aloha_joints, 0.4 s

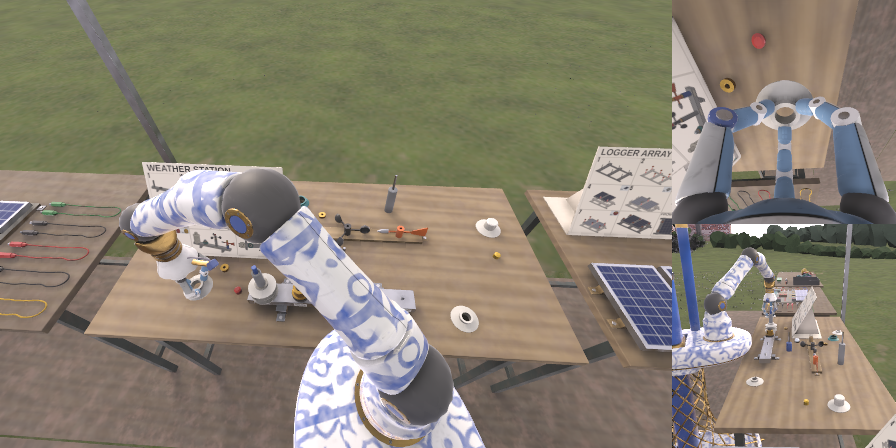R joints -36 45 19 80 -16 57 -69, 426 412 112, 0 1 -100, -61 79 0, 29, tips 0 -21 147, 20 12 147, -20 13 147. Torso joints 585. Base. Head -14 50. Camera 14 132 755, 62 -16 -77, -25 -97 0
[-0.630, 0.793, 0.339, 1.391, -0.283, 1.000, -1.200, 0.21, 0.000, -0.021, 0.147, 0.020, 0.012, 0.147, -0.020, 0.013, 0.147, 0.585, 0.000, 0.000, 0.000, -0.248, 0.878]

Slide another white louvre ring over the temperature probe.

[-0.522, 0.547, 0.357, 1.575, -0.208, 1.065, -1.188, 0.10, 0.000, -0.004, 0.140, 0.003, 0.001, 0.138, -0.003, 0.002, 0.138, 0.585, 0.000, 0.000, 0.000, -0.245, 0.879]
